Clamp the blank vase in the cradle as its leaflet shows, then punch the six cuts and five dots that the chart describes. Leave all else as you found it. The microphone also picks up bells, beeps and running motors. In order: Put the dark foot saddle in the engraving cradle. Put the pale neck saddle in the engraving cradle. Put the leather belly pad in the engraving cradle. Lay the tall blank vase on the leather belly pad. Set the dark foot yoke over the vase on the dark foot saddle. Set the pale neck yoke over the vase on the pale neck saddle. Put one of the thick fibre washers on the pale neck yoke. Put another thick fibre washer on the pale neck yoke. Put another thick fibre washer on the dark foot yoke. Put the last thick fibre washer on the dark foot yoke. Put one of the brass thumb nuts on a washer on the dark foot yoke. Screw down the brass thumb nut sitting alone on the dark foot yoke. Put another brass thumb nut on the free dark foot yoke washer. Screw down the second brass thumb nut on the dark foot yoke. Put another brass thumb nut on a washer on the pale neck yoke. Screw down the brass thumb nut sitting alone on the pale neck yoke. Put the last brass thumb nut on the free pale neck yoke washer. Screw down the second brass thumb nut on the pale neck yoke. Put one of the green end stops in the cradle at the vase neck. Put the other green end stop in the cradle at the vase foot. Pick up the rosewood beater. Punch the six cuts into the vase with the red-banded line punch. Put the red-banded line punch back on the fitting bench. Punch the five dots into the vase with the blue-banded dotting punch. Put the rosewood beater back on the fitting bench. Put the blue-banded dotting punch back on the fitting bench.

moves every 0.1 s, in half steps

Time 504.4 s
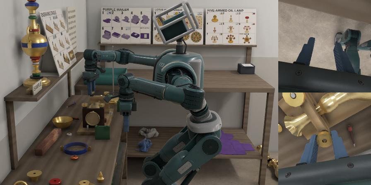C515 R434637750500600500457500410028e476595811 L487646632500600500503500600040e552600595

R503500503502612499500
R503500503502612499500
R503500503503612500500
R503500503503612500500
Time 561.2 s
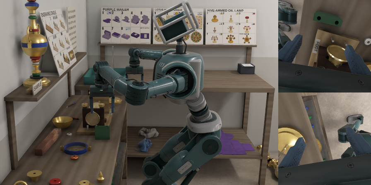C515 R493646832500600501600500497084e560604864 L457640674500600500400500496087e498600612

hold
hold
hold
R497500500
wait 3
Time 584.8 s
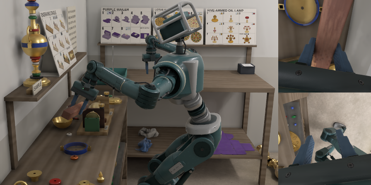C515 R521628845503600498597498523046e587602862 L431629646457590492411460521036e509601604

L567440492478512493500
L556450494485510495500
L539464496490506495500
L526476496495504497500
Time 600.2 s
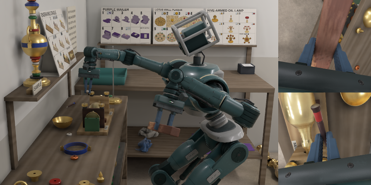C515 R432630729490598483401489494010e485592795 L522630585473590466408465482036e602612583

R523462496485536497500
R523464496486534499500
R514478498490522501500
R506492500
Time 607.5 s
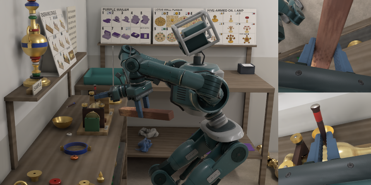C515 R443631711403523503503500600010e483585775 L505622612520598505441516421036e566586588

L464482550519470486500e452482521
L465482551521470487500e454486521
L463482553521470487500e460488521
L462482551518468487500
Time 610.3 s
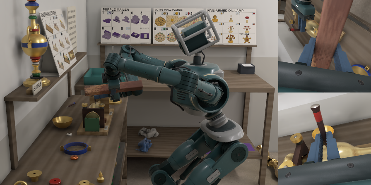C515 R443631711403523503503500600010e483585775 L470605656491567573518574435036e546584597

L451478545519468516500
L451478545520468517500
L453478543520470517500
L454478542519470516500e504492502
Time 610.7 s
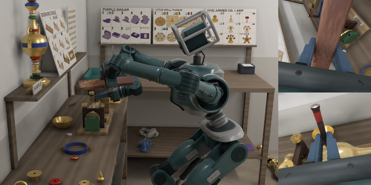C515 R443631711403523503503500600010e483585775 L460601665467555577522584450036e547585596

L454476545519468516500
L454474545519468516500
L454476542519468516500
L453476540520468517500
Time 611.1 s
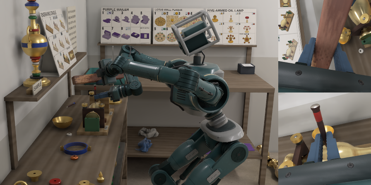C515 R443631711403523503503500600010e483585775 L450597674445540573523592467036e546582598

L453476540518468518500
L454476542517468517500
L457474542519468516500
L457474539519470516500
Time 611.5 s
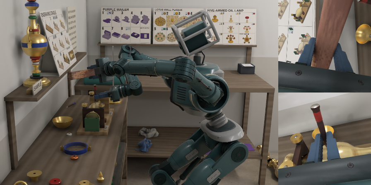C515 R443631711403523503503500600010e483585775 L441592683426524563518597484036e543572606

L459474535517468517500
L462476530516468518500
L475484517513468521500e490444590
L484500503507470520500e487472564
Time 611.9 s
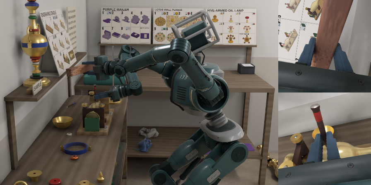C515 R443631711403523503503500600010e483585775 L433588689412507547507600499036e541557625

L492532497503478513500e474506525
L496560498501488507500e460538490
L499578498e454560468
L499570498e460566463
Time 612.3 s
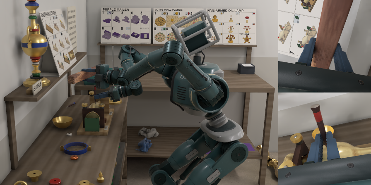C515 R443631711403523503503500600010e483585775 L432599688407500536501600500036e534562625

L500552500501500502500e471556469
L498536501e480540480
L500516503e491518492
Le497506497
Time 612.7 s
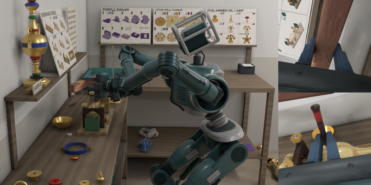C515 R443631711403523503503500600010e483585775 L432607689407500536500600501036e529571621

L500498500
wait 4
L499498498
hold
hold
hold
L500500500
L500506500e498508494
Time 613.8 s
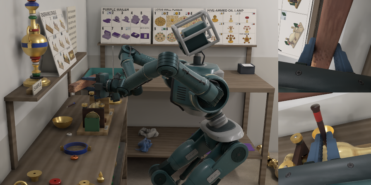C515 R443631711403523503503500600010e483585775 L432607688407500536500600501036e529571621

L500510500e495516488
L500510500e494520487
L501510502e495520488
L501510502e495520488
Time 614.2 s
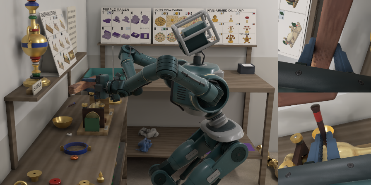C515 R443631711403523503503500600010e483585775 L432609688407500536500600501036e528575619

L500510500e495520488
L500508500e495518488
L500510500e495516491
L500512500497500500500e497508497
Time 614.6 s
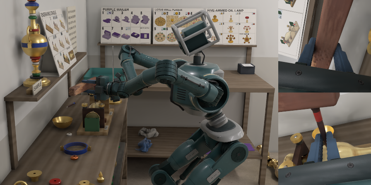C515 R443631711403523503503500600010e483585775 L432610688407499536500600502036e527578616

R500500500500500500500 L500498500497500500500e503496500
L498498501e502490506
hold
hold
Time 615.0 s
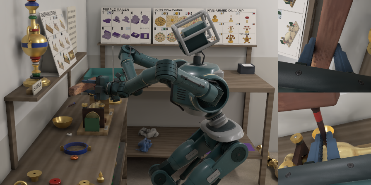C515 R443631711403523503503500600010e483585775 L432610688407500536500600501036e527578617

hold
hold
R500502500 L500474500
R501504502 L500446500
L500414500498500501500
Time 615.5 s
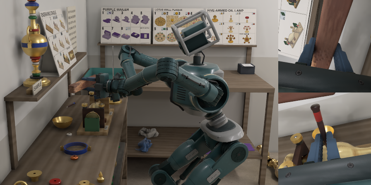C515 R443631711403522503503500600010e483585775 L432605688407500536500600500036e529575617

L500410500e533444514
L500416500e531448515
L501440502e525464513
L500468500
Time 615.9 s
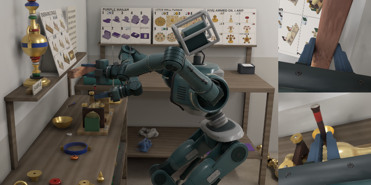C515 R443631711402522503503500600010e483585775 L432589688407500536500600500036e535565620

L500486500
hold
hold
L499618498e452570481
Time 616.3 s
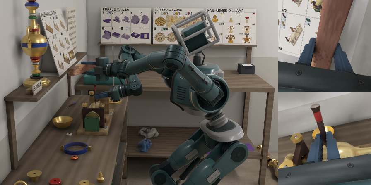C515 R443631711402522503503500600010e483585775 L432588688407500536500600500036e536564620

L500710500e420634469
L500600500503500500500e460594463
L500366500e539456490
R501498502 L505314503
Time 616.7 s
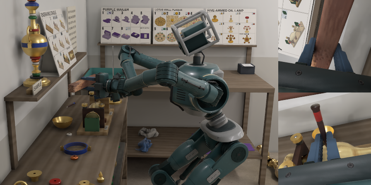C515 R443631711403522503503500600010e483585775 L432600688407499536499600501036e530576615

R501490502 L505402506
R497488500 L497488500
R498490501
R500496503
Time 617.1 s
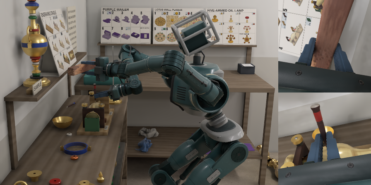C515 R443629711403523503503500600010e483584776 L432587688407499536500600500036e535569617

R501502502 L500500503
R500506500
R500508500
R500508500
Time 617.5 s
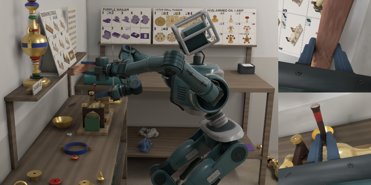C515 R443630711403523503503500600010e483584776 L432587689407499536500600500036e534569617

R500508500
R500506500
hold
hold
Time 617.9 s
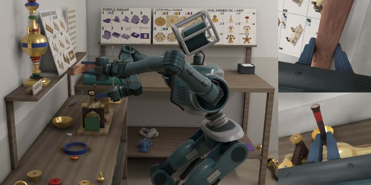C515 R443631711402522503503500600010e483585775 L432587689407499536500600500036e534569617

L499614498499500498500e462570480
L500712500499502498500e431642469
R499506498 L502614499e464592473
L502380499e535442501
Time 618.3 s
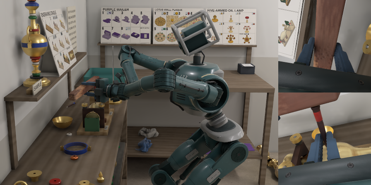C515 R443631711402522503503500600010e483585775 L432612688407500536501600502037e526586612

R501500502 L504312505e556380523
R501492502 L504396505
R498488501 L497484500
R500490503
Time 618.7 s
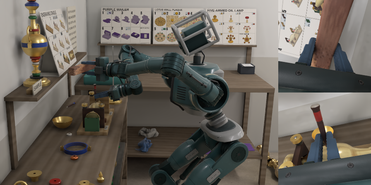C515 R443630711403523503503499600010e483584776 L432588689407501537501600500036e534571615

hold
R500500503 L498500501
R498504501
R500508500
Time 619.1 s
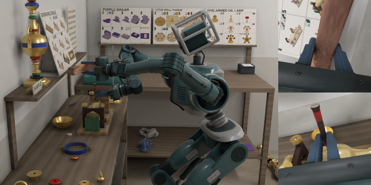C515 R443629712403523503503500600010e483584776 L432588689407500537500600500036e534571616

R502510499
R500510500
hold
R500506500
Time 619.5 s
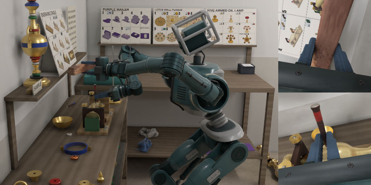C515 R443631712402522503503500600010e483585776 L432588689407500537500600500036e534571616

L500500500
hold
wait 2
L500612500e463574482
L501710502e434646472
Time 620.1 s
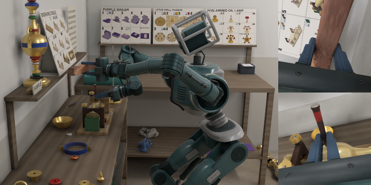C515 R444631712402522503503500600010e483585776 L432594689407500536500600499036e531575614

R497506500 L501614502503500500500e463598476
L500392500e528450502
R500500503 L504312505e554378520
R500492503 L504384505e536420517
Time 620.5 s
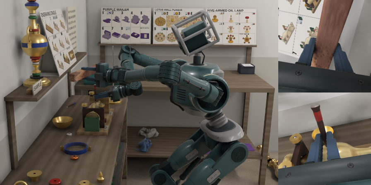C515 R444631712403522503503500600010e483585776 L433590689407498536499600501036e532576613

R498488501 L498480501e509478508
R500490500 Le500498503
R503496503
R501500502 L501498502
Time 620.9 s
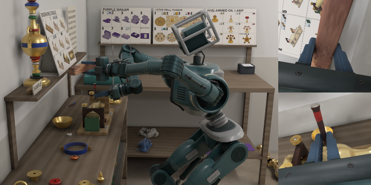C515 R444629712403523503503500600010e483584777 L432587690407500536500600500036e533573614

R498504501
R500508500
R500510500
R500510500
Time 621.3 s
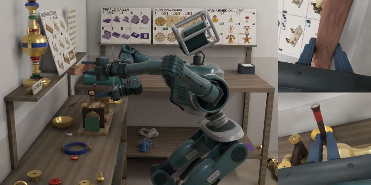C515 R443630712403523503503500600010e483585777 L432587690407500536500600500036e533573614

R500506500
hold
L498500501
hold
hold
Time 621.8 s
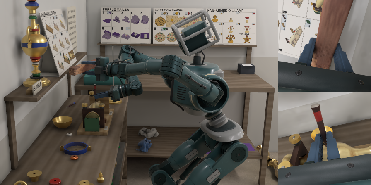C515 R443630712402522503503500600010e483585776 L432588690407500536500600500036e533573615

L500612500
L500710500e439644476
L500614500500500500500
L500392500
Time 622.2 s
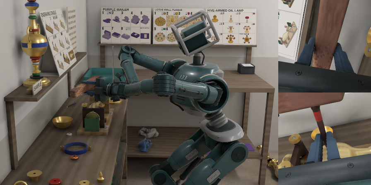C515 R443631712402522503503500600010e483585776 L432607690407499536499600502035e526590611

R500502503 L504312505e553368525
R501492502 L503388503
R498488501
R498490501
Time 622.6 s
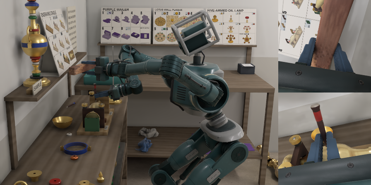C515 R443629712403523503503500600010e483585777 L432588690407500536500600500036e533573615

R501496504 L501498502
R501500502 L500498503
R500506500
R500508500
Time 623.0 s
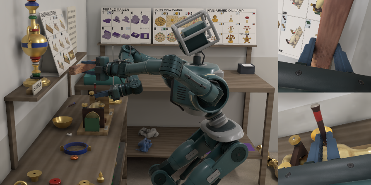C515 R443630713403523503503500600010e483585777 L432587690407500536500600500036e532573615

R500508500e500498494
R500508500
R500508500
hold
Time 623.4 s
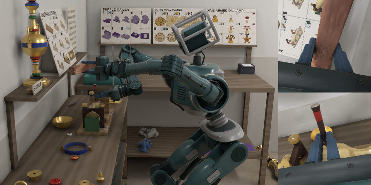C515 R443630713402522503503500600010e483585777 L432587690407500536500600500036e532573615

hold
L500610500
L502710499e443644470
L502626499502502499500e469582485
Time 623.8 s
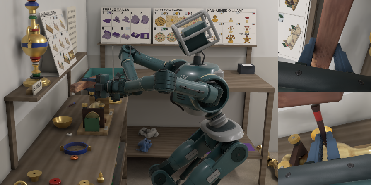C515 R443630712402522503503500600010e483585777 L432613689406499535499600502038e526588612

L500404500e528432511
R500502503 L501312504
R500494503 L503374503
R498490501 L500472503
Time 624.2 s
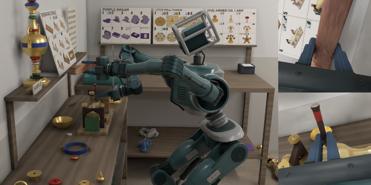C515 R443630713403523503503500600010e483584777 L433587690407500537500600500036e532574614

R498488501
L500498503
R501500502
R501506502
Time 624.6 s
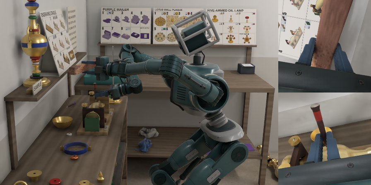C515 R443629713403523503503500600010e484584778 L432587691407500537500600500036e532573615

R501508502
R500508500 L500500500
R500508500
R500508500
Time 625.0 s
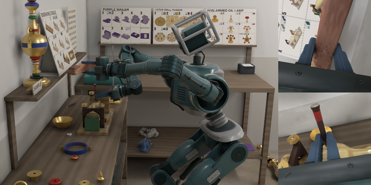C515 R443630713403522503503500600010e483585777 L432588691407500537500600500036e532573615

hold
hold
L500612500502500499500e466574485
L501710502e439642478
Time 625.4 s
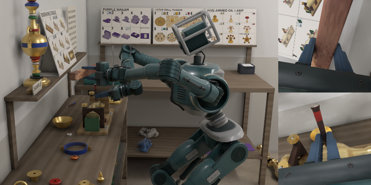C515 R444630713402522503503500600010e483585777 L433602691407501537501600500036e530577614

L501610502
L500388500e530426511
L503312503
L504386502
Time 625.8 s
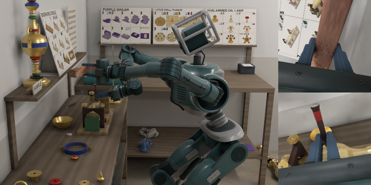C515 R444630713402522503503500600010e483585777 L433588691407500537500600501036e531576614

L499476498
hold
hold
R503484500 L508500485500492500500
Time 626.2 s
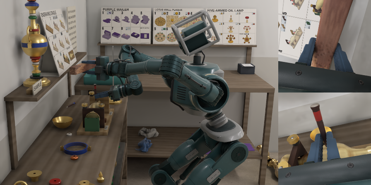C515 R444630713403522503503500600010e483585777 L433587691407501536501600500036e532573615

R511466501499500496500 L518500466500486500500
R528462505498500489500 L534498444501480502500
R542480512500500479500 L544498428501474502500
R536504517499500472500e512486532 L550498417500468500500e552480471
